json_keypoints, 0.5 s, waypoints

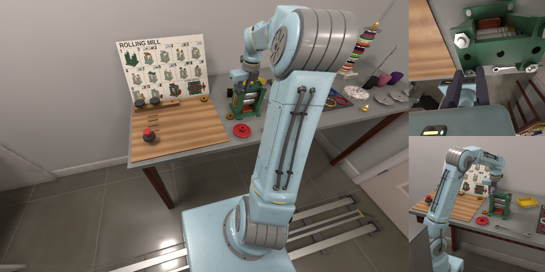R 539 -153 159, 0 0 -100, 10 -99 0, 25. Base. Camera 14 166 556, 61 -16 -78, -25 -97 0
{"arm": {"points": [539.6, -153.6, 279.5, 537.0, -130.9, 159.5, 541.6, -175.8, 159.4]}, "base": [0.0, 0.0, 0.000]}

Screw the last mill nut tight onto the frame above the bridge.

{"arm": {"points": [542.6, -148.8, 279.5, 536.3, -140.7, 159.5, 548.5, -156.8, 159.5]}}
